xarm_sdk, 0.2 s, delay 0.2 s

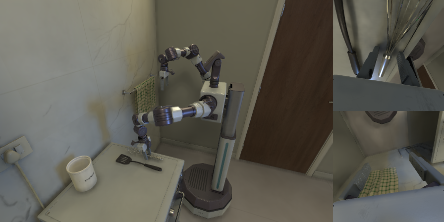R 446 3 1237, 0 0 -100, 0 100 0, 104. L 420 436 864, -18 0 -98, 1 -100 0, 46. Camera 15 1168 1683, 30 -83 -48, -94 -33 -1
right.set_servo_cartesian([446.0, 2.7, 1237.3, -179.9, -0.1, -180.0])
right.set_gripper_position(850)
left.set_servo_cartesian([420.5, 436.3, 863.9, -179.9, 10.2, 0.5])
left.set_gripper_position(379)

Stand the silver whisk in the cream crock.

right.set_servo_cartesian([445.9, 2.7, 1237.3, -180.0, 0.0, -179.9])
left.set_servo_cartesian([419.6, 437.0, 863.7, -180.1, 10.3, 0.5])
left.set_gripper_position(57)
